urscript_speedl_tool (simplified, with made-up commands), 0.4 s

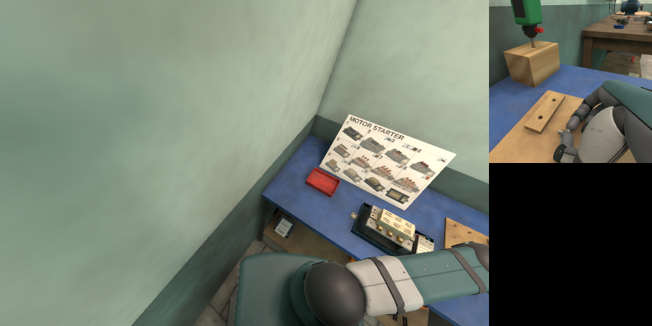R 993 797 176, 34 76 55, 83 3 -55, 0, tips 19 35 106, 19 55 108, 7 44 68. Base. Camera 805, 0 78 63, 100 0 0

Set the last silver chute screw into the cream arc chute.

speedl(in_tool([0.012, 0.000, -0.014, 0.00, 0.00, 0.00]), a=5)
rq_move(254)
set_thumb([0.000, 0.000, 0.000])
set_index([0.000, 0.000, 0.000])
set_middle([0.000, 0.000, 0.000])
set_base([0.000, 0.000, 0.000])
